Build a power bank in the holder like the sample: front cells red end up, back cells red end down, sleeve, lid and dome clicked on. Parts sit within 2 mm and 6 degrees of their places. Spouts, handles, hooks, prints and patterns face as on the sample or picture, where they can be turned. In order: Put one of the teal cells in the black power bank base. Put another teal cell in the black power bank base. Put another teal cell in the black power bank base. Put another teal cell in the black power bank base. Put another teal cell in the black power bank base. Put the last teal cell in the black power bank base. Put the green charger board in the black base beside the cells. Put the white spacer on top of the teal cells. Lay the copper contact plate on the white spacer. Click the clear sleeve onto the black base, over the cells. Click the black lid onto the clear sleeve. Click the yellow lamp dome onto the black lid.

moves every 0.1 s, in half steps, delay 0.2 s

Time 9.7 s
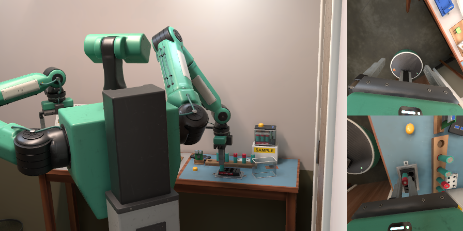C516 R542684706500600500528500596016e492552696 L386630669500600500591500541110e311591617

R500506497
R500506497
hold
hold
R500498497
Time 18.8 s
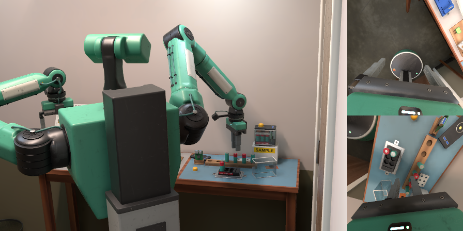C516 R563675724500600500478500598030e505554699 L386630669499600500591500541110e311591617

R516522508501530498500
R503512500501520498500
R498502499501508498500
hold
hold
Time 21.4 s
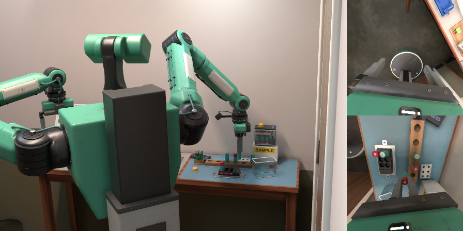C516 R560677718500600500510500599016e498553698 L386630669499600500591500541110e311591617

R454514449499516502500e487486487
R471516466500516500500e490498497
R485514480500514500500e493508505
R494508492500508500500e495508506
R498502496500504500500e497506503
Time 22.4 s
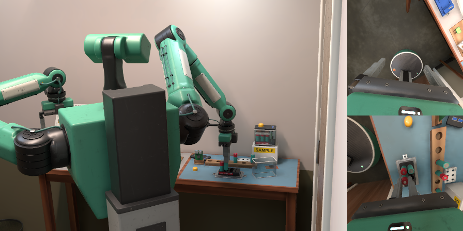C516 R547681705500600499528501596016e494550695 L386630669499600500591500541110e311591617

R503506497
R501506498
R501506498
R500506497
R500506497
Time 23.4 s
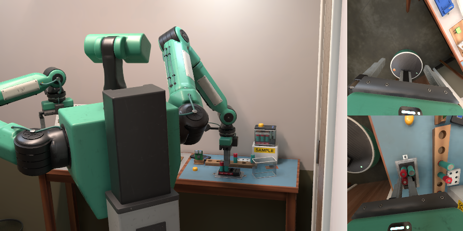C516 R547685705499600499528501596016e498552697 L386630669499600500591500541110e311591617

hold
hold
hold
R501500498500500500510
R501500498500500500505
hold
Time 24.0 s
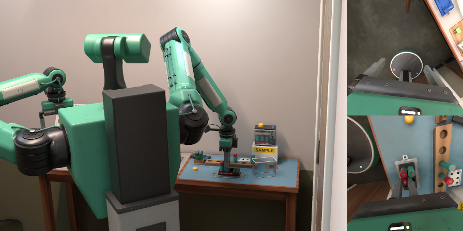C516 R547686705499600499528501596020e499553698 L386630669499600500591500541110e311591617

hold
R500488497
R500470497
R500454503500498500508
R501448511500496500500
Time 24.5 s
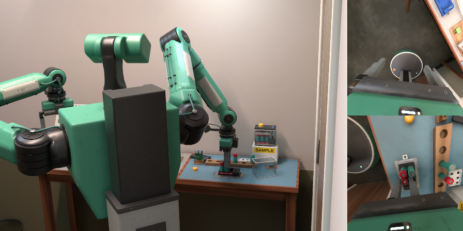C516 R548685705499600499527501596021e497551696 L386630669499600500591500541110e311591617

R505454532500490500500
R509470562500478500500
R514488581500470500500
R516500591501466498500
R513510583501468498500
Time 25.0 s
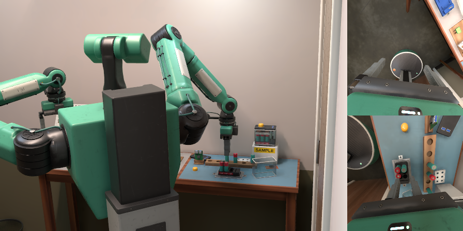C516 R549674715499600499515501599029e491551695 L386630669500600500591500541110e311591617

R511520568503468500500
R507524545502468501500e530524520
R505522522500468500500
R501516508501474498500
hold
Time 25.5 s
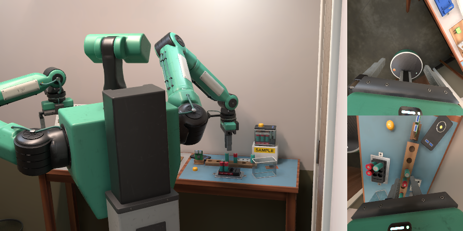C516 R552679734499600499484501599029e496559701 L386630669499600500591500541110e311591617

hold
hold
R500498497
hold
hold
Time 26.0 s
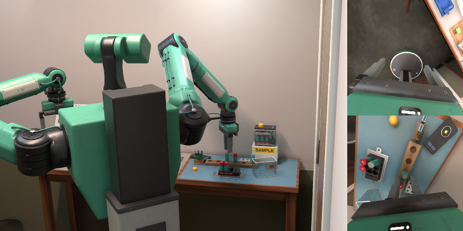C516 R552681734500600499476500597029e497559701 L386630669499600500591500541110e311591617

R500498497
hold
R500498497
hold
R500498497
R500500497
R500514497
R500526500502500501500
R500526500
R501520498
R500510497
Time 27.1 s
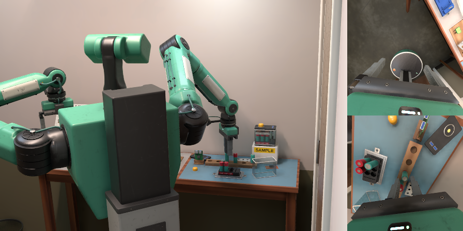C516 R552686735499600500476500597029e499561703 L386630669499600500591500541110e311591617

hold
R500498497
R500498497500500500471
hold
hold
hold
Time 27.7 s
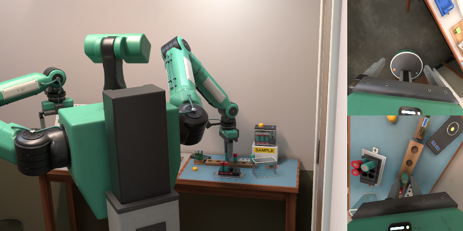C516 R552687734499600500476500597017e499562703 L386630669499600500591500541110e311591617

R500494500
R500478500
R499460494
R498444477500496500500
R496436461501494498500
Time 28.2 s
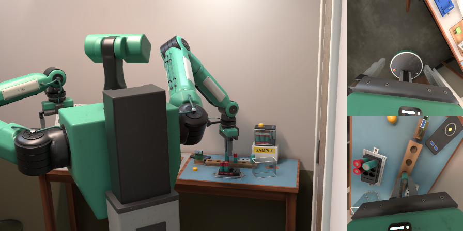C516 R552683734499600500476500597016e498560702 L386630669499600500591500541110e311591617

R494428444500492500500
R494430431500490500500
R493446430500488500500e491444454
R493470435498488499500e499458463
R496510448497488500500e516484487
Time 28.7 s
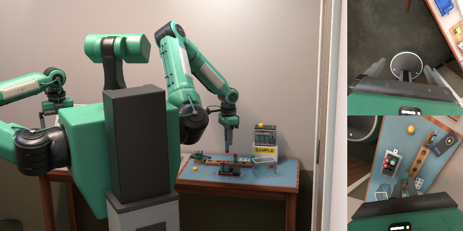C516 R551666719499600501467499595016e494543689 L386630669499600500591500541110e311591617

R496544463499488502500
R498560477500488500500
R500560487500488500500
R499546494500488500500
R500528497500488500500
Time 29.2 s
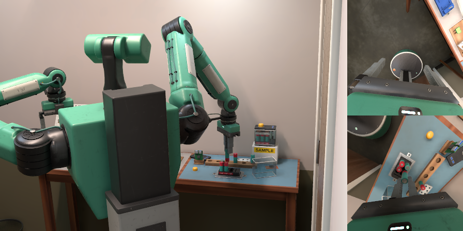C516 R550677710499600500457500590016e504543690 L386630669500600500591500541110e311591617

R498512499
R498502499
hold
hold
R500498497
R500502497
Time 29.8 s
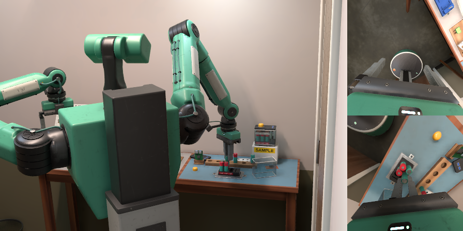C516 R550681710499600499452500588016e508545692 L386630669499600500591500541110e311591617

R498504499499500502500
R500506500
R501506498
R500506497
R500506497
R500506497
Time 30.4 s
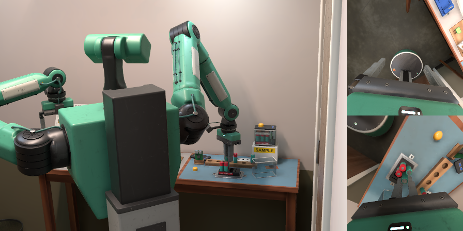C516 R550683711499600499452501588016e509546693 L386630669499600500591500541110e311591617

R500506497
R500508500
R500508500
R500506497
R500504497
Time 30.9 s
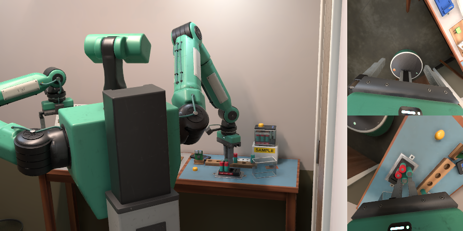C516 R550686711499600499452501588016e510548695 L386630669499600500591500541110e311591617

hold
hold
R500498497
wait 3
R500498497500500500510
R500498497500500500505
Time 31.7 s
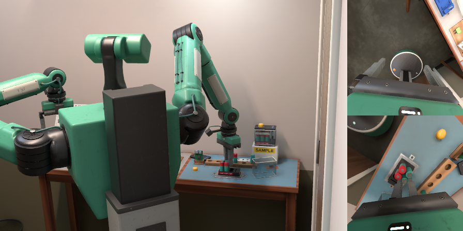C516 R550686710499600499452501588016e511548695 L386630669499600500591500541110e311591617

hold
hold
R500492500
R500476500
R500458497
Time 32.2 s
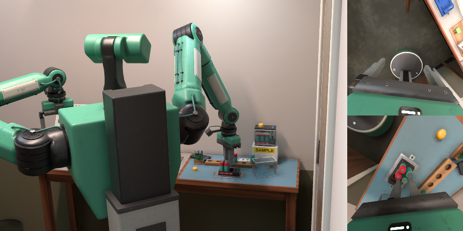C516 R550686711499600499452501588021e511548695 L386630669499600500591500541110e311591617

R503442497
R510436503501500498508
R526446513
R545468524
R565494535
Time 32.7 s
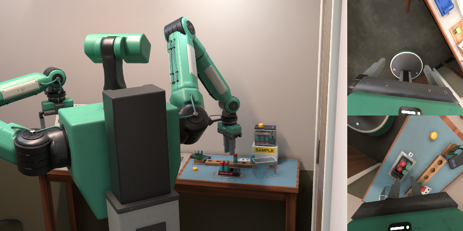C516 R552672712499600499452500588029e503542689 L386630669500600500591500541110e311591617

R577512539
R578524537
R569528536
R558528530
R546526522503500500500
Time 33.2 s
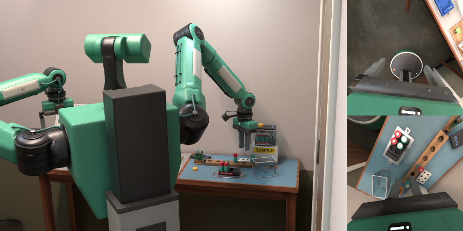C516 R572676723499600499452501588029e515552697 L386630669499600500591500541110e311591617

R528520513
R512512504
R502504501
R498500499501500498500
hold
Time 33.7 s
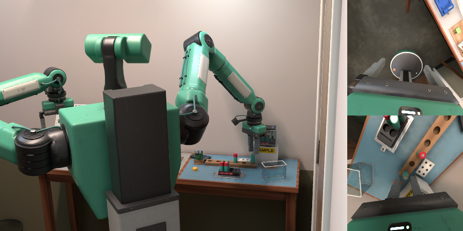C516 R579681726499600500452500588029e522558700 L386630669499600500591500541110e311591617

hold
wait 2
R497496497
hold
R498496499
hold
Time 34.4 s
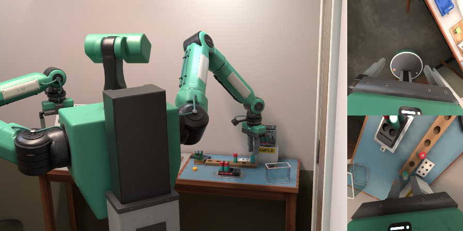C516 R579681726499600500452500588029e521557700 L386630669499600500591500541110e311591617

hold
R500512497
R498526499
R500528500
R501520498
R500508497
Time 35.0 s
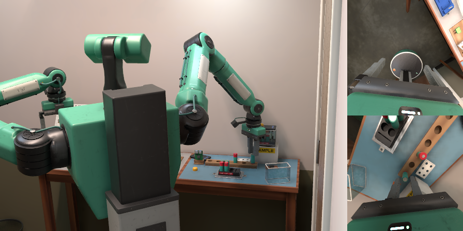C516 R579685727499600500452500588029e523560702 L386630669499600500591500541110e311591617

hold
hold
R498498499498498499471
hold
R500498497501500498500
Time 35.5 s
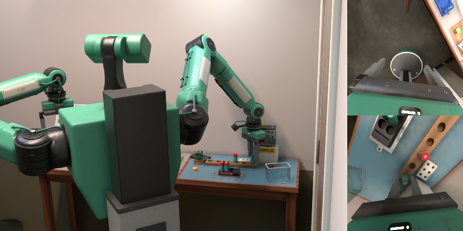C516 R579687727500600500452500587025e523561702 L386630669499600500591500541110e311591617

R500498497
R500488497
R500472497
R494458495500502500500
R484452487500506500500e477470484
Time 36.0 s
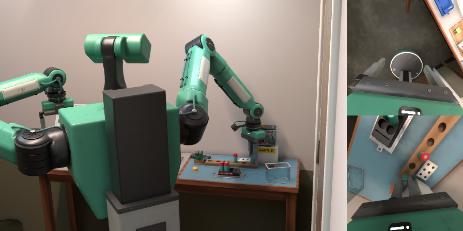C516 R579686727500600500451500587016e522560701 L387630669499600500591500541110e311591617

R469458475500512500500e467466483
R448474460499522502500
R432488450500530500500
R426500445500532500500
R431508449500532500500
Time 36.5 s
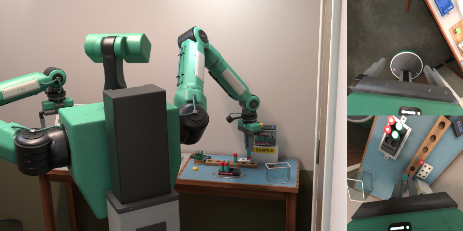C516 R570677720500600500463500593016e512550696 L386630669499600500591500541110e311591617

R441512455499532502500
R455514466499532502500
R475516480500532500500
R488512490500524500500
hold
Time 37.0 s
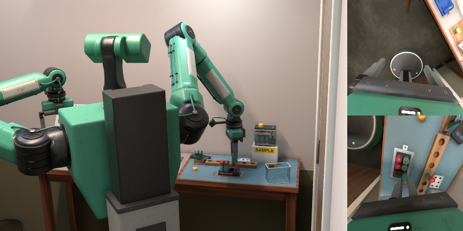C516 R554680709500600499494501600016e502549695 L386630669499600500591500541110e311591617

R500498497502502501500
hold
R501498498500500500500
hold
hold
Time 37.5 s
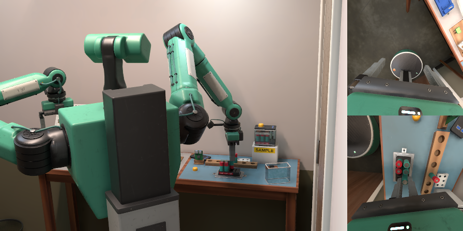C516 R554681708500600500502500600016e502549695 L386630669499600500591500541110e311591617

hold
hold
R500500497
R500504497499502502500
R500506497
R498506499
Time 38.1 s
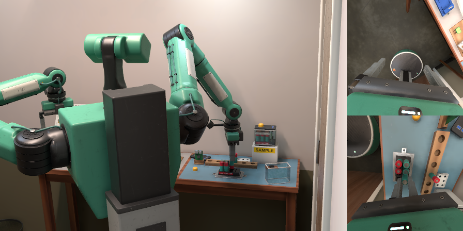C516 R554682708500600499502501600016e502550696 L386630669499600500591500541110e311591617

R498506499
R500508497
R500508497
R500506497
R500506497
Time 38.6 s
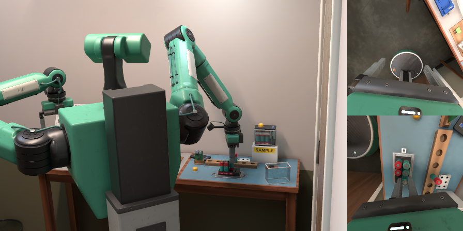C516 R553684708500600499503501600016e504551697 L386630669499600500591500541110e311591617

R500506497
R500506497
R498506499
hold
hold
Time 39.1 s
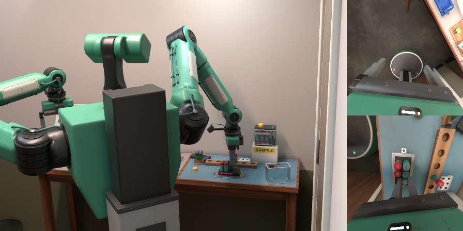C516 R553686708499600499503501600016e505552698 L386630669499600500591500541110e311591617

R500500497502500501510
R500500497502500501505
R501500498
hold
R500488497
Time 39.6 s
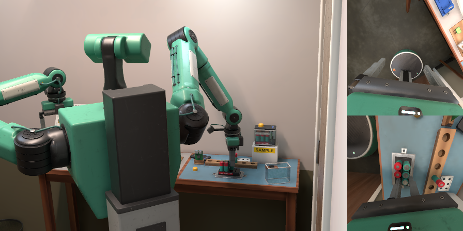C516 R553687708499600500503501600021e506552698 L386630669499600500591500541110e311591617

R500472497
R500456503
R502444510500504500500e461484484
R509444528500512500509e458496492
R518456554500524500500e462518508
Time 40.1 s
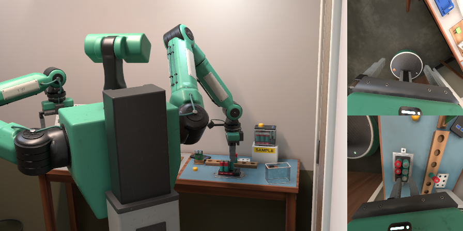C516 R554678709499600500504500600021e500548695 L386630669499600500591500541110e311591617

R526476570498530499500e473538524
R526494575498532499500
R524514563500532500500
R516536541502532501500
R508540522503532500500
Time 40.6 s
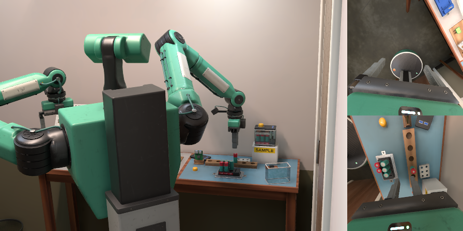C516 R560674727500600499530501595030e495558700 L386630669500600500591500541110e311591617

R504530508501532498500
R500518500501524498500
hold
hold
hold
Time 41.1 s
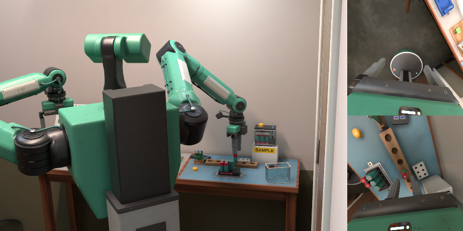C516 R561681730500600500552500586030e495566705 L386630669499600500591500541110e311591617

R501512498500502500500
R501526498
R501528498
R501520498
R500510497
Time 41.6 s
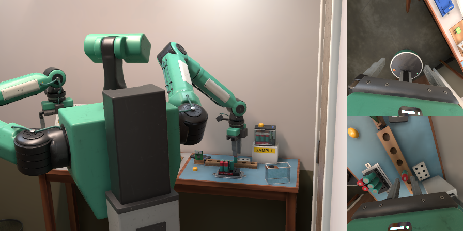C516 R561686731500600499552501585030e496568706 L386630669499600500591500541110e311591617

hold
R498496499502500501500
R498496499502500501470
R500498497
hold
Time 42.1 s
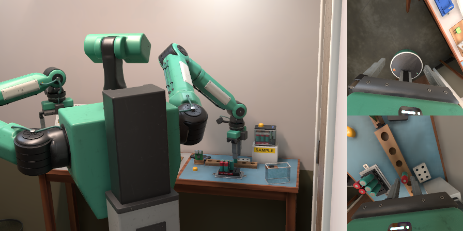C516 R561687731499600500552500585024e497569707 L386630669499600500591500541110e311591617

hold
R500496497
R500480497
R500462497
R495450483500502500500
R491440470500506500500e476460475
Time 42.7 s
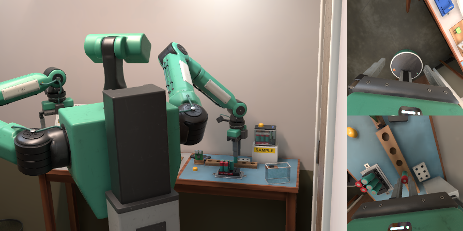C516 R561683730499600500552500585016e496567706 L386630669499600500591500541110e311591617

R486434457500512500500e471454469
R483430448500518500500e462454464
R481428438500518500500e458454460
R479432434498518499500e457456457
R481450435497518500500e464468465
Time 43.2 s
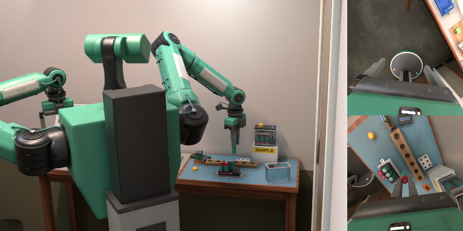C516 R557665718500600501562500578016e487553696 L386630669499600500591500541110e311591617

R482476439499518502500
R488512451500518500500
R491542464500518500500
R493560477499518502500
R496562486500518500500
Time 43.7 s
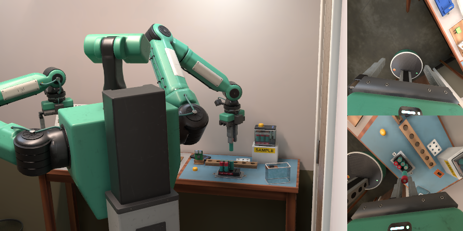C516 R553663704500600500575500566016e483549691 L386630669500600500591500541110e311591617

R498560490500518500500
R499554494500518500500
R500542497500518500500e518524520
R500526497500516500500e513516513
R500510497502510501500e502510507
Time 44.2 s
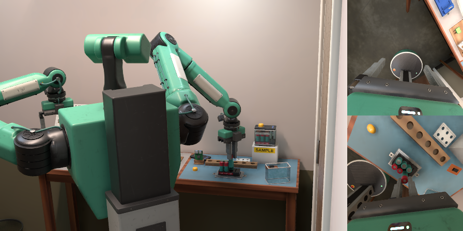C516 R552679702500600499586501552016e488557699 L386630669500600500591500541110e311591617

Re497506503
hold
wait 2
R500502500
R502504501501498498500
R501506498
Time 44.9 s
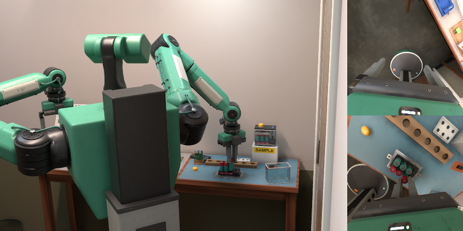C516 R552681702499600500588501548016e489559700 L386630669499600500591500541110e311591617

R500506497
R498506499
R500508500
R501508498
R501506498
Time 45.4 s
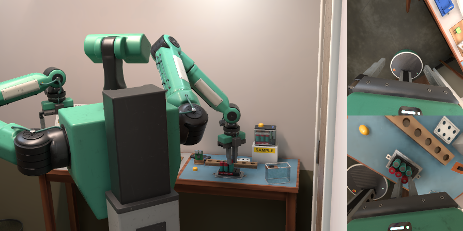C516 R552683702500600500587500549016e489560701 L386630669499600500591500541110e311591617

R500506497
R500506497
R500506497
R498506499
R498504499
